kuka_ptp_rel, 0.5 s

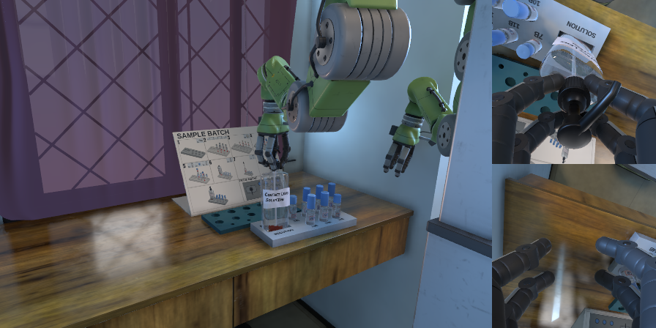R joints 37 -17 19 110 61 -135 -96, 357 -350 921, 18 9 -98, -39 92 1, 41, tips 19 -29 146, 18 29 147, -18 29 146, -18 -29 146. L joints -18 -19 62 66 53 -139 4, 445 75 964, -1 0 -100, -37 93 0, 17, tips 18 16 145, 18 -17 145, -18 -6 142, -18 5 142. Torso joints 827. Base. Camera -331 592 1206, 85 -47 -25, -48 -88 1

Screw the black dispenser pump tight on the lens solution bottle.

L: PTP_REL {A1 -0.88, A2 1.75, A3 -2.76, A4 1.64, A5 0.55, A6 -1.09, A7 -16.20}
L: GRIP(0.0)
L: SET_thumb({thumb_x -0.4, thumb_y 7.7, thumb_z 4.4})
L: SET_index({index_x 0.0, index_y -11.6, index_z 6.7})
L: SET_middle({middle_x 0.0, middle_y -9.8, middle_z 5.4})
L: SET_ring({ring_x 0.0, ring_y 9.5, ring_z 5.3})
